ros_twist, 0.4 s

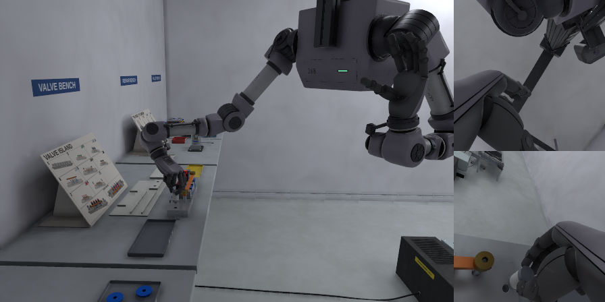R 447 -374 103, -1 1 -100, -41 91 1, 17, tips 15 30 124, 22 63 125, 5 62 125, -12 43 55, -28 40 51. L 244 277 573, 76 -17 62, 61 -13 -78, 96, tips 15 12 123, 26 -105 124, 5 -106 125, -16 -106 122, -40 -102 103. Base. Camera 916 700 545, -53 -81 -24, -84 55 1

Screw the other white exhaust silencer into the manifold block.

right_twist: {linear: {x: 0.000, y: -0.001, z: -0.007}, angular: {x: -0.01, y: 0.00, z: 0.00}}
right_gripper: {position: 0.002}
right_thumb: {thumb_x: 0.000, thumb_y: 0.000, thumb_z: 0.000}
right_index: {index_x: 0.000, index_y: 0.000, index_z: 0.000}
right_middle: {middle_x: 0.000, middle_y: 0.000, middle_z: 0.000}
right_ring: {ring_x: 0.000, ring_y: 0.000, ring_z: 0.000}
right_little: {little_x: 0.000, little_y: 0.000, little_z: 0.000}
left_twist: {linear: {x: 0.000, y: 0.000, z: 0.000}, angular: {x: 0.00, y: 0.00, z: 0.00}}
left_gripper: {position: 0.096}
left_thumb: {thumb_x: 0.000, thumb_y: 0.000, thumb_z: 0.000}
left_index: {index_x: 0.000, index_y: 0.000, index_z: 0.000}
left_middle: {middle_x: 0.000, middle_y: 0.000, middle_z: 0.000}
left_ring: {ring_x: 0.000, ring_y: 0.000, ring_z: 0.000}
left_little: {little_x: 0.000, little_y: 0.000, little_z: 0.000}
cmd_vel: {linear: {x: 0.000, y: 0.000}, angular: {z: 0.000}}
